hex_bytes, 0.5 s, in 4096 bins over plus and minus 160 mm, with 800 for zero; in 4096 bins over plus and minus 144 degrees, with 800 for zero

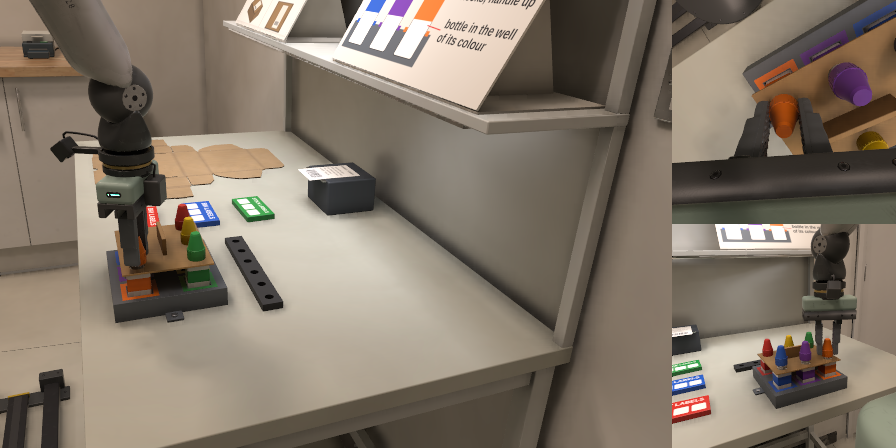R -265 373 749, 0 100 0, 3 0 100, 25. Base. Camera 465, 2 39 92, 100 -5 0

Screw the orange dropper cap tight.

8007FC80A8017FCB8BD1C800800800
